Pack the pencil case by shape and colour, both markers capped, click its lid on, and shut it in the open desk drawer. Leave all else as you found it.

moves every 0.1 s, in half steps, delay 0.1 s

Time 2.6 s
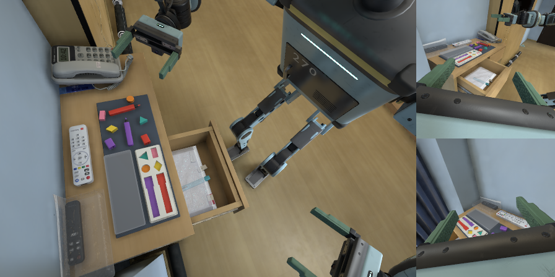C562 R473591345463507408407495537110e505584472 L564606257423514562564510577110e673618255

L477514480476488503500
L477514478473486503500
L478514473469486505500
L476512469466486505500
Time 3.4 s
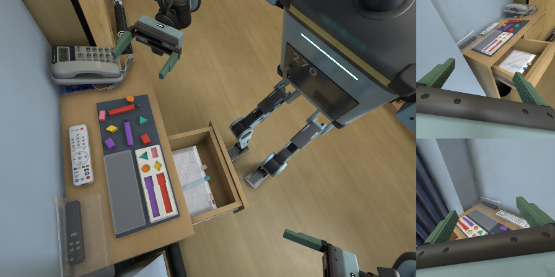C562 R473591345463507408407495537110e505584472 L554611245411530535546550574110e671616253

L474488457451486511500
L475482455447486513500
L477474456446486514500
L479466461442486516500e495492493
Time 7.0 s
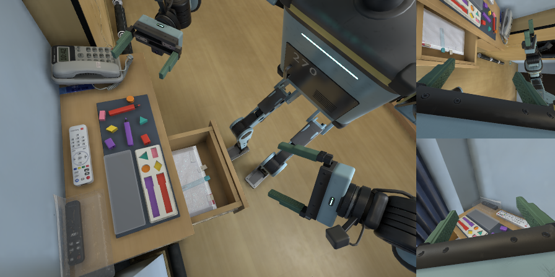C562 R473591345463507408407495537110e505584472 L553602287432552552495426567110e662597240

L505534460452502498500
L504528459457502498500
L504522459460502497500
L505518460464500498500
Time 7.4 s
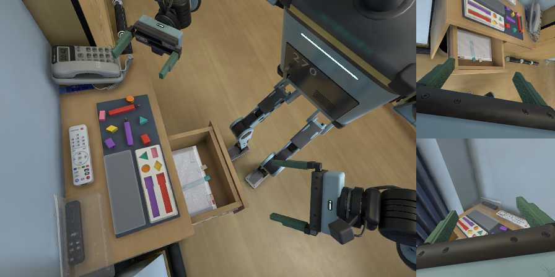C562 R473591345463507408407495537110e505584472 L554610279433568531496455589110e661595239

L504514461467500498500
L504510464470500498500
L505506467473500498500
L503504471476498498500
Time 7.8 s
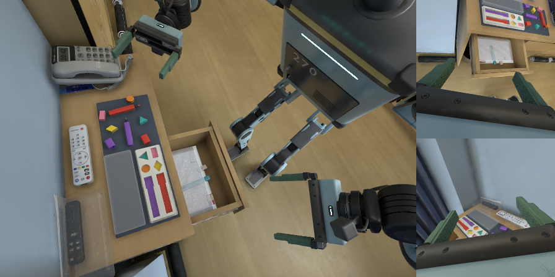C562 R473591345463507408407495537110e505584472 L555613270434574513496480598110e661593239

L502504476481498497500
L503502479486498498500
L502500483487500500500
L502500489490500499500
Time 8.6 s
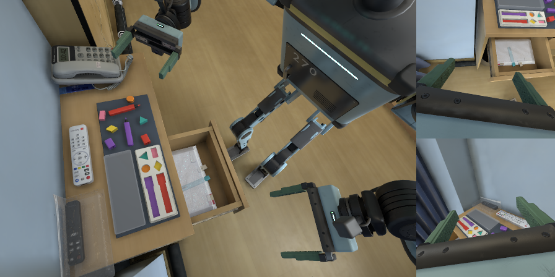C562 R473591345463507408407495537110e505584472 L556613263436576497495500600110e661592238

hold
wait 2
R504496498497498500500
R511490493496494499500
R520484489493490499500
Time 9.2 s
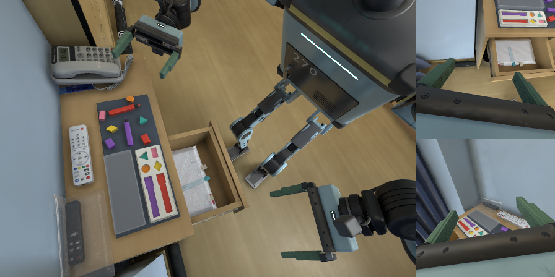C562 R474591345464506407407496536110e506584472 L556613263436576497495500600110e661592238

R529478485490486499500e497504495
R536476483489482498500e495500496
R545474481489476498500e495504493
R555474479489472498500e495512490
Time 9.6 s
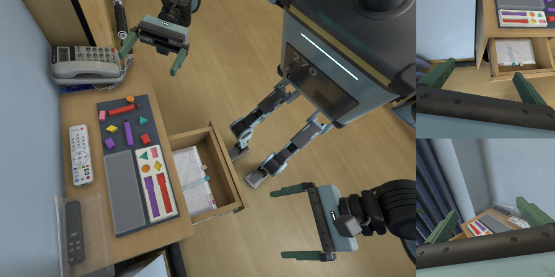C562 R481586341475499403403499525110e505585471 L556613263436576497495500600110e661592238

R562476480490468497500e494510492
R570482483495464496500
R574490487501462496500
R577500490505462497500e493514486
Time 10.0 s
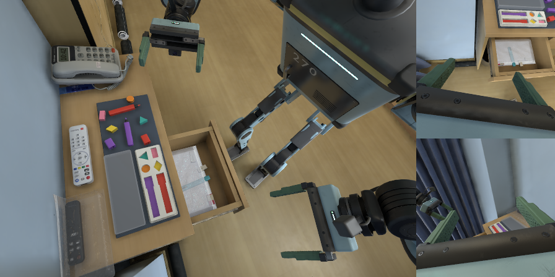C562 R495581337500494400400502500110e504587469 L556613263436576497495500600110e661592238

R575512493513464498500e492514485
R571524497520466498500e490510484
R564536502527470499500e492512482
R551546505533474502500e490510484
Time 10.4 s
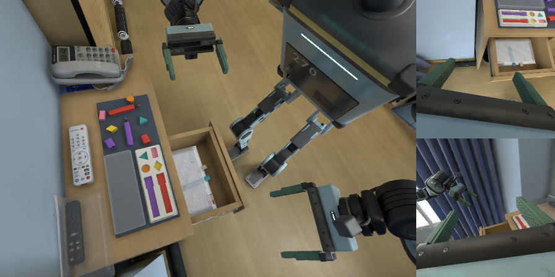C562 R511585336527506404404506474110e502589466 L556613263436576497495500600110e661592238

R536556507538482501500e489506482
R519560508541492504500e489506482
R504562511543500508500e490508481
R488560511543508508500e489504482
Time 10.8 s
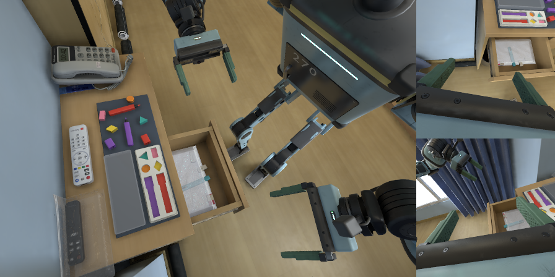C562 R518598338536534413407513466110e500591462 L556613263436576497495500600110e661592238

R474554512542516510500e489504480
R463548513538522511500e490506481
R454540513533528510500e492506485
R450532512528532511500
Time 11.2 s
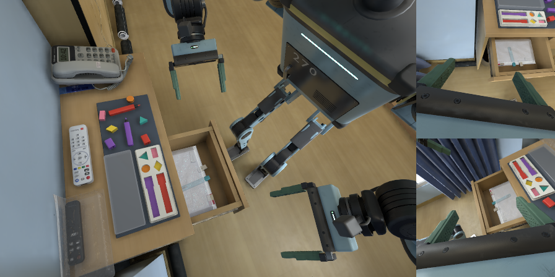C562 R512609340521561424402514484110e497592458 L556614263436576497495500600110e661592238

R447522513524534512500
R448514511519534511500
R452508509513532509500
R458504509509528508500
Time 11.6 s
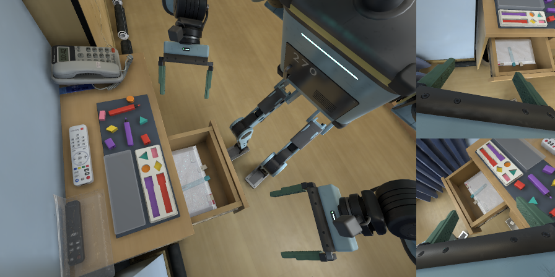C562 R500614343497574433401506511110e496592455 L556613263436576497495500600110e661592238

R464500508508524507500
R472498508506520505500
R480498504503514505500
R490498502
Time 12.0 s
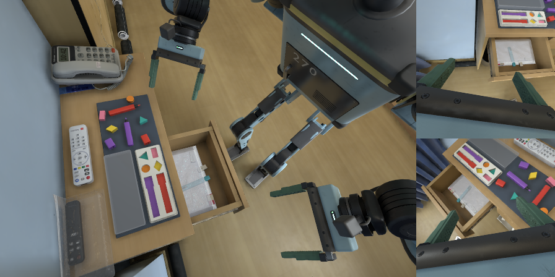C562 R493614345483577438404501528110e494592453 L556613263436576497495500600110e661592238

hold
R499500502
hold
hold
B501500498
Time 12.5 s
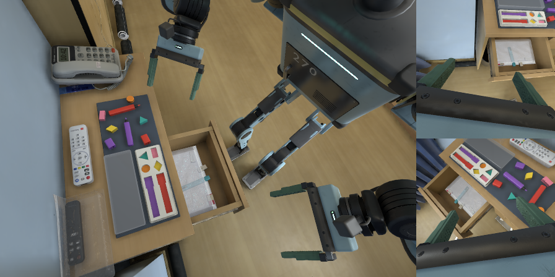C562 R492613345481577439404500529110e494592453 L556613263436576497495500600110e661592238

B507498489
B518495473
B529491457
B537488444
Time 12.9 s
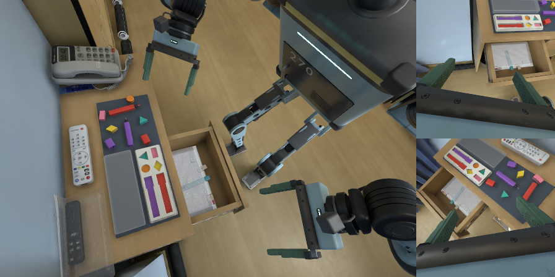C562 R486613350477576440406499534110e494592456 L546613264435576500501500600110e653592235

B541486437
B541485436
B538487441
B532489450
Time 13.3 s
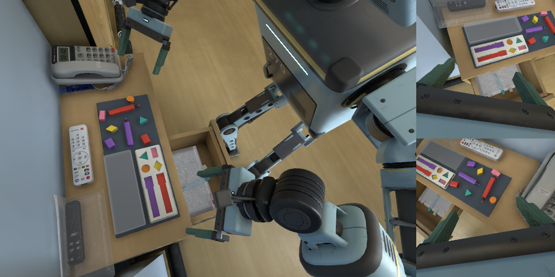C562 R464614371467577445414500552110e493592473 L506614275437576513520500598110e608592227

B523493464
B512496482
hold
hold
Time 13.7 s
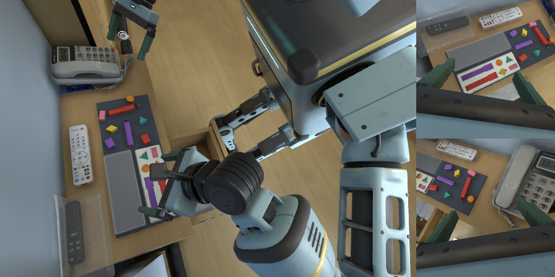C562 R455614382462577448419500559110e494592483 L488614283438577518529500596110e580592225

hold
hold
hold
hold
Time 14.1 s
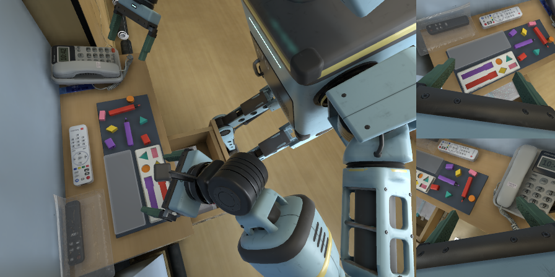C562 R456614382462577448419500559110e494592483 L490613283438576518528500596110e581592225

hold
L486508520500512500460
L471518542500526500460
L460528559500538500460
L453532570500546500460
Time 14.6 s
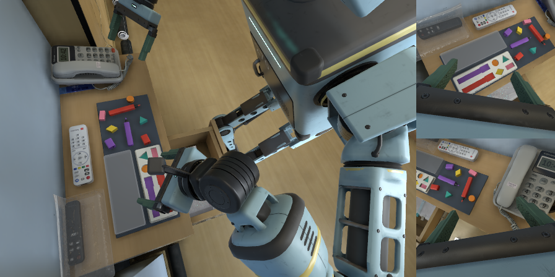C562 R456613382462577448419500559110e494592483 L487615287440576524537500593095e576595227

L451534575500550500460
L451532575500550500461
L452532574500550500500
L452534574500548500500
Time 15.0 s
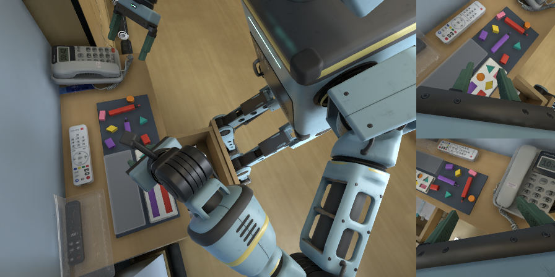C562 R456613382462577448419500559110e494592483 L476623303453577544568500573037e560603234

L452534574499548502500
L455532571499548502500
L465524555499540502500
L476518540500528500500
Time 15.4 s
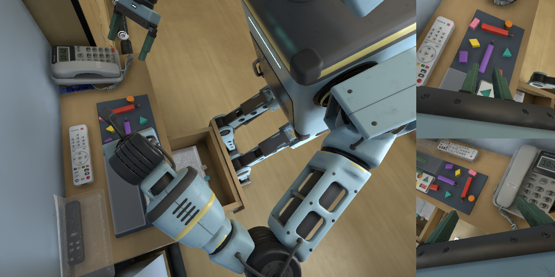C562 R456613382462577448419500559110e494592483 L465630320473577558590500543027e543607247

L488510519500514500500
L496504505
hold
hold
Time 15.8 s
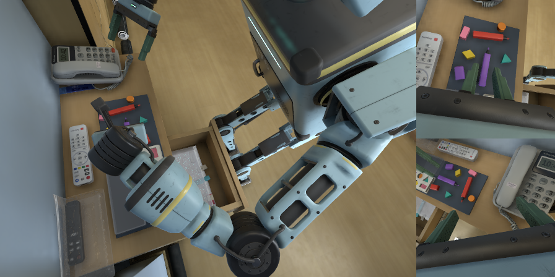C562 R456613382462577448419500559110e494592483 L462633325481577561595500530027e537607252

L500524504
L502548511
L501548513
L498534510
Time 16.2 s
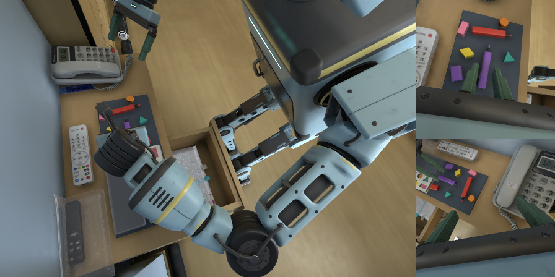C562 R456613382462577448419500559110e494592483 L462639327481576561595500530027e538609253

L498522506
L499510502
hold
L500500500
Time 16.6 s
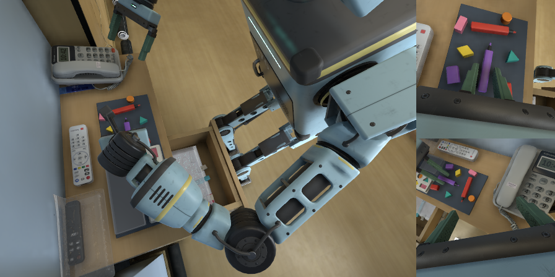C562 R456613382462577448419500559110e494592483 L462643328480576561595500531027e538612255

hold
hold
L500500500500500500473
hold
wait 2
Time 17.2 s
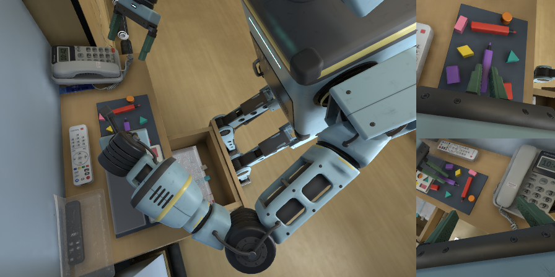C562 R456613382462577448419500559110e494592483 L462643328480576561595500531015e538612255

R499504487500492500500 L500488500
R495510464500480500500 L501468498
R490518438500466500500 L510456485
R489524418500454500500 L529458460
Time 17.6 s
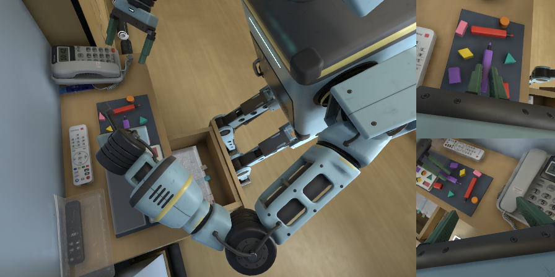C562 R455615376468577444413500550110e492594480 L462639327480576561595500531015e538610254

R488528409497448501500 L542466441500498500500
R487528407497446501500 L548474433
R486528409499446502500 L545482440
R488528409499446502500 L533486455500500500500e540482464
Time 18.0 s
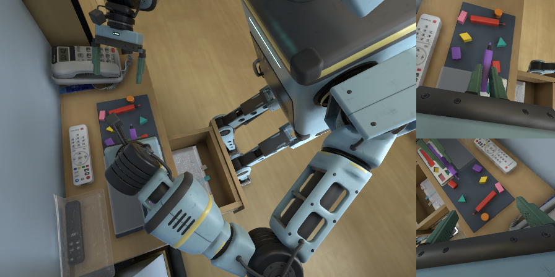C562 R453621356492576435401500512110e483602464 L471632314479577561595500532015e546607245

R488528409498446499500 L519492473
R487528411500446500500 L509496488
R484528414499448502500
R485528419499450502500
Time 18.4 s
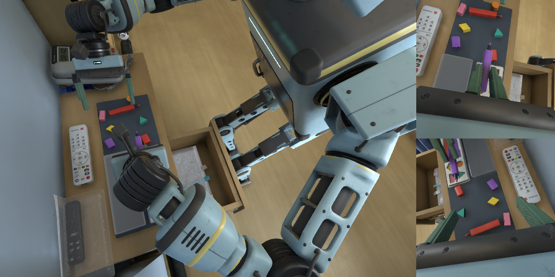C562 R451628336520576438405501470110e475604441 L475630309479577561595500532015e552604239

R487524428499454502500
R490520443499464502500
R492514460499476502500
hold
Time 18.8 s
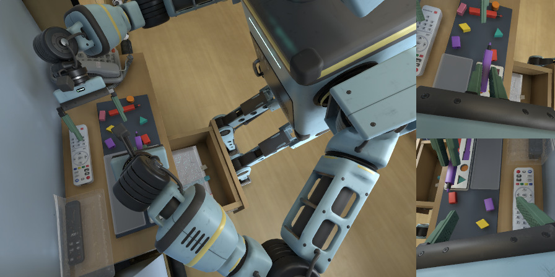C562 R449632322539575446419500442110e472601416 L475630309479577561595500532015e552604239

R497502497500498500500
hold
R500500500
R503508497500502500460
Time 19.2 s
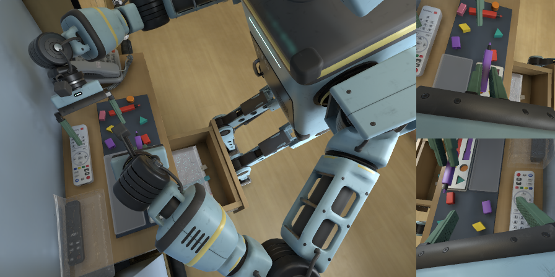C562 R448633320540575447421500439110e472599411 L475630309479577561595500532015e552605239

R510532491500502500460
R514548486500500500460
R510544487500500500460
R506530491499500502460
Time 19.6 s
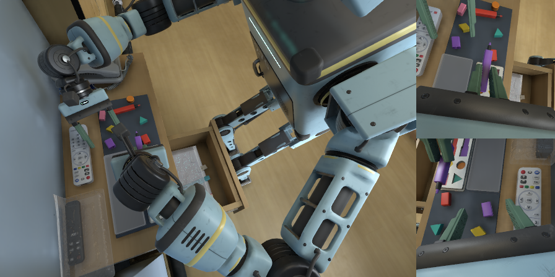C562 R450640318540575447420500440066e474602410 L475630309479577561595500532015e552605239

R503516497499500502473
R501508498
R500504500
hold
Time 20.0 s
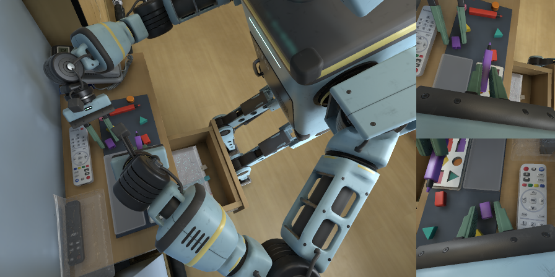C562 R451643317540575447420500440032e475604409 L475630309479577561595500532015e552605239

hold
R500500500500500500468
hold
hold
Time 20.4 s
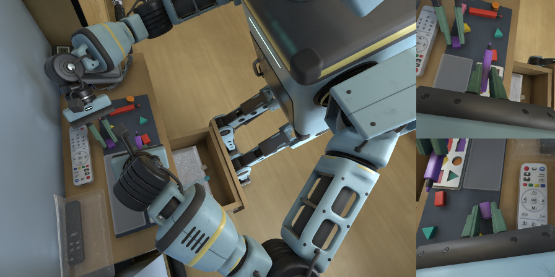C562 R451643318540575447420500440020e475604409 L475630309479577561595500532015e552605239

hold
R500498500 L501500498
R502482501 L509502478
R505460504500502500500 L520504454
R519456518500510500500 L513502477
